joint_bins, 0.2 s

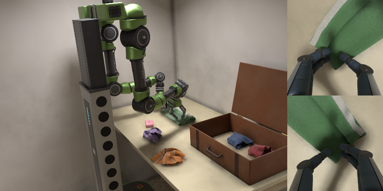R joints -20 -4 102 31 -104 62, 422 -52 48, 25 1 -97, 74 -64 18, 23, tips 0 -20 145, 12 19 147, -12 19 146. L joints -6 -7 106 -155 108 -135, 436 145 48, 34 1 -94, -74 -61 -27, 22, tips 0 20 145, 12 -19 146, -12 -19 147. Torso joints 682. Base. Camera -509 -1608 815, 38 87 -31, 90 -43 -9

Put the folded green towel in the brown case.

125 119 146 127 128 131 47 128 128 128 128 128 128 128 128 128 125 120 145 126 129 131 44 128 128 128 128 128 128 128 128 128 128 128 128 128
